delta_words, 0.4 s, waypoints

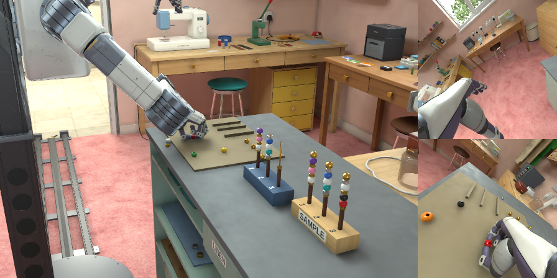R -51 588 1457, 0 100 0, 99 0 15, 4, tips 18 32 106, 18 60 107, 7 44 67, -10 40 59, -22 40 54. L -164 206 1893, 0 100 0, -79 0 -61, 96, tips 15 12 123, 21 -106 124, 4 -106 125, -13 -107 122, -28 -104 102. Base. Camera 591, 0 37 93, 100 0 0

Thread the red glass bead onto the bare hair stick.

R right 3 up 34 near 5 close 4t500502499i501497499m500500497r500501498l500501498 L right 0 B500500500
